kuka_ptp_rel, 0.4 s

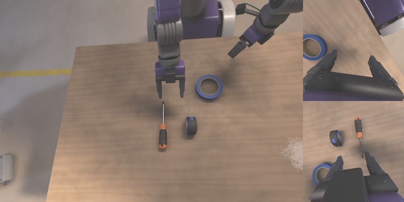R joints -17 66 -24 88 -6 -1 11, 624 -124 580, 52 2 -86, 4 -100 0, 68. L joints -9 54 -19 105 4 28 38, 427 155 569, -11 -12 -99, -68 73 -1, 94. Torso joints 12. Camera 824 -125 1122, -30 -12 -95, -2 99 -12

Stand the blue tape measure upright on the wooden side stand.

R: PTP_REL {A1 -3.86, A2 13.84, A3 -5.41, A4 -19.51, A5 5.89, A6 -1.94, A7 4.02}
L: PTP_REL {A1 0.64, A2 -0.03, A3 -0.22, A4 -0.41, A5 0.58, A6 0.74, A7 0.49}
